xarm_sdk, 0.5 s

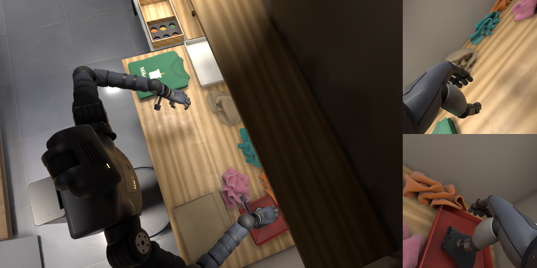R 650 -341 878, 26 -4 -97, 96 -13 26, 68, tips 15 7 125, 21 90 126, 4 91 125, -12 95 122, -27 96 107. L 442 339 924, 8 -4 -100, -90 42 -9, 50, tips 15 -14 124, 21 -79 125, 4 -79 125, -13 -79 122, -28 -81 110. Base. Camera 258 -191 2136, 18 27 -95, 92 -38 7
right.set_servo_cartesian([649.7, -340.8, 878.4, 165.0, 0.3, 82.0])
right.set_gripper_position(604)
right.move_thumb(15.5, 7.3, 125.5)
right.move_index(20.7, 89.9, 126.1)
right.move_middle(3.8, 91.2, 125.4)
right.move_ring(-12.5, 94.8, 121.7)
right.move_little(-27.4, 95.6, 106.8)
left.set_servo_cartesian([441.8, 338.7, 923.7, -175.0, -0.4, -114.9])
left.set_gripper_position(440)
left.move_thumb(15.3, -14.3, 124.1)
left.move_index(21.3, -79.0, 125.2)
left.move_middle(4.1, -78.9, 125.2)
left.move_ring(-12.8, -79.1, 121.8)
left.move_little(-27.8, -81.1, 109.6)
base.move(0.0, 0.0, 0.0)

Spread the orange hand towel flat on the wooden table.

right.set_servo_cartesian([677.4, -349.4, 875.2, 162.9, -8.7, 78.2])
right.set_gripper_position(490)
right.move_thumb(15.4, 8.9, 124.8)
right.move_index(20.7, 84.6, 125.4)
right.move_middle(3.8, 84.1, 125.3)
right.move_ring(-12.4, 86.7, 121.7)
right.move_little(-27.4, 90.0, 108.8)
left.set_servo_cartesian([441.9, 338.8, 923.7, -175.0, -0.4, -114.9])
left.set_gripper_position(442)
left.move_thumb(15.5, -14.0, 124.1)
left.move_index(21.2, -79.2, 125.2)
left.move_ring(-12.8, -78.4, 121.8)
left.move_little(-27.7, -81.3, 109.6)
